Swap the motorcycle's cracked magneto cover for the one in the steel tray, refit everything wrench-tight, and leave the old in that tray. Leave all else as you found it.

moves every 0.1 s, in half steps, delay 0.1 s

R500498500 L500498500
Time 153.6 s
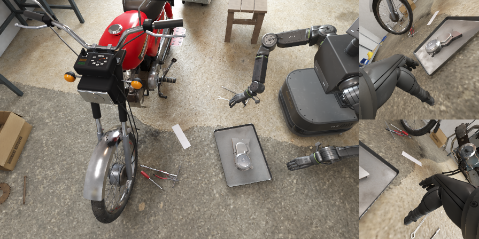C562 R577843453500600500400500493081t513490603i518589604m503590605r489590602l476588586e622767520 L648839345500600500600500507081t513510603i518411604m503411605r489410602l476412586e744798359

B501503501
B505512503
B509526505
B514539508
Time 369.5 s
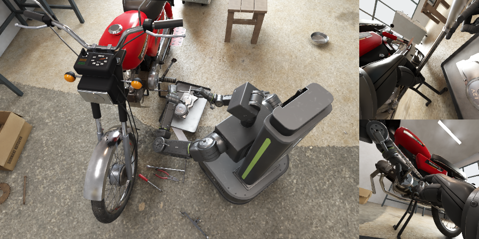C562 R499837477404529507476410535000t527566579i524590603m505534554r492532550l482531546e615823454 L466825475476591535484532407000t507461603i515465602m505462552r491463547l481464542e454805366

R488414431
R482448405
R482486394i501502499
R483528398i501503498
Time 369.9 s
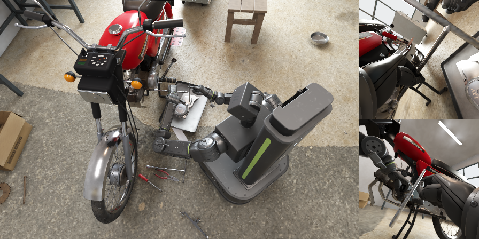C562 R497822469405529507475410535000t527566579i523591603m505534554r492532550l482531546e618827448 L465825474476591535484532407000t507462604i516465602m505462551r491463547l481464542e454805366

R486566413
R491592447i501502499
R498606485i501499500
R506600527499498502500i500498501
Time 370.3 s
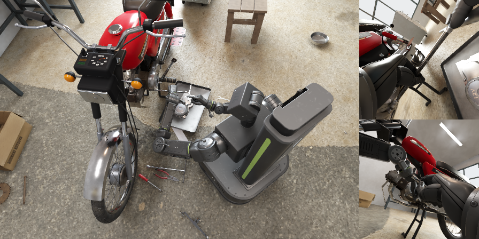C562 R495830454404529508476410535000t527566579i524595601m505534554r492532550l482531546e616833439 L466825474476591535484532407000t507462604i516465602m505462552r491463547l481464542e454805366

R513586562496498502500
R519552588494500500500i500498501
R520516602493500499500
R519472599492500501500
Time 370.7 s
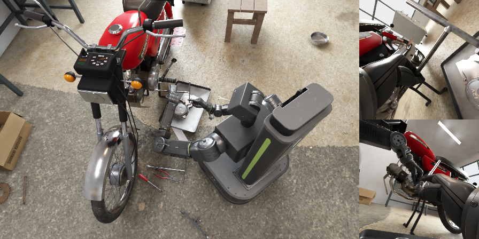C562 R496845461404527506477410537000t527566579i525593602m505534554r492532550l482531546e612830445 L465825475476591535484532407000t507462604i515465602m505462552r491463547l481464542e454805366

R517436584492500501500e519460548
R512408553492502501500i499500500e528468532
R504390517492502501500
R495394472490500502500
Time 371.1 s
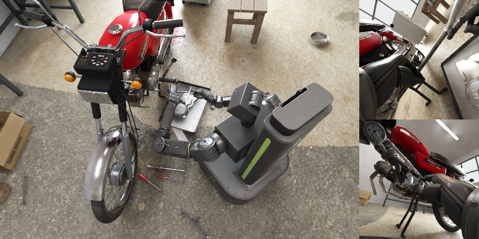C562 R499838476404528505477412541000t527566579i525592602m505534554r492532550l482531546e615824453 L466825475476591535484532407000t507462603i515465602m505462552r491463547l481464542e454805366

R487406436490500502500
R486436413492500503500
R485464407493500502500
R487492417493500502500
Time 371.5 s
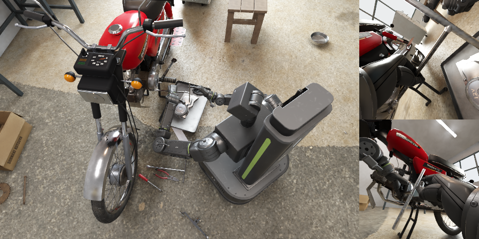C562 R497822469404528504477414546000t527566579i524592602m505534554r492532550l482531546e617829446 L465825474476591535484532407000t507462603i516465602m505462552r491463547l481464542e454805366

R488510431493500502500
R491518447492500503500i501500500
R493520459492500503500
R499512486492494501500
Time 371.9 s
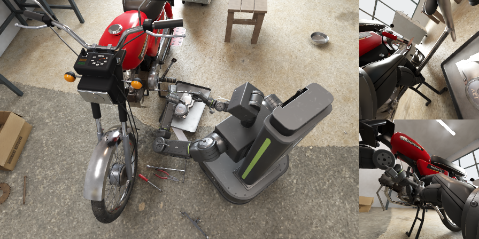C562 R495822457404527503478416550000t527566579i524592602m505534554r492532550l482531546e616836433 L465825474476591535484532407000t507462603i516465602m505462552r491463547l481464542e455805366

R505502518491488498500
R512492553490480494500
R518484580487474491500
R520480595485470490500
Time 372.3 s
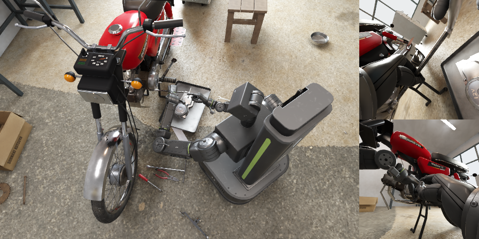C562 R495824456404527498476419553000t527566579i525592602m505534554r492532550l482531546e617833438 L465825475476591535484532407000t507462603i516465602m505462552r491463547l481464542e455805366

R521478603482468490500
R522478596485472490500
R520482581487476491500
R516486554490484494500
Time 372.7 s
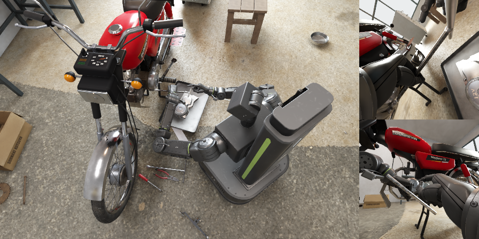C562 R499821472408532477461426554000t527566579i525592602m505534554r492532550l482531546e620813462 L465825475476591535484532407000t507462603i516465602m505462552r491463547l481464542e455805366

R509492529
hold
hold
hold
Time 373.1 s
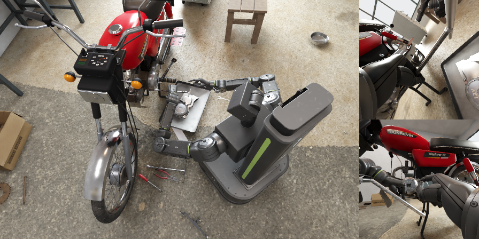C562 R501819479411533469455429555000t527566579i525592602m505534554r492532550l482531546e620803469 L466825475476591535484532407000t507462603i516465602m505462552r491463547l481464542e454805366

hold
Rt505502500i500506497m500499507r500500501
Rt513508497i499515491m499505532r500498517l500499505
Rt517514492i498520487m499543552r498521546l497505528
Rt514517485i498519486m500591528r494568545l489535541
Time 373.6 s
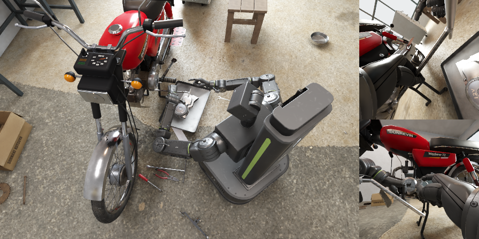C562 R501819479411533469455429555000t536570579i524602597m503533574r492529559l482530549e620803469 L466825475476591535484532407000t507462603i516465602m505462552r491463547l481464542e454805366

Rt508515484m501585505r494587518l481567522
Ri499507493m498551484l486566498
Rt500505494l496538488 Lt510492497
Rt501500500i499494504m499499500r500506495l501511492
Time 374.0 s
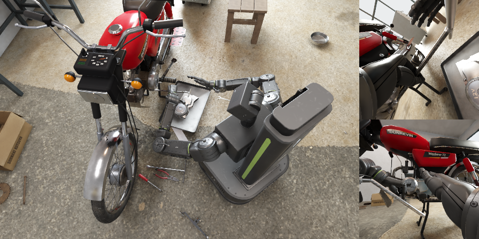C562 R501819479411533469455429555020t548586563i522617585m505620594r486610593l465589583e620803469 L466825475476591535484532407000t507462603i516465602m505462552r491463547l481464542e454805366

Rt502497502i498474511m499482508r501491505l502500500 Lt509492497i501503499
Rt504496503i498458508m500462508r502472509l504486507 Li502503499
Rt502497502i498459499m500458501r503458503l506469506 Lt508493498
Rt505496502i499476495m500469495r502464497l505466501 Lt507495498i501505498
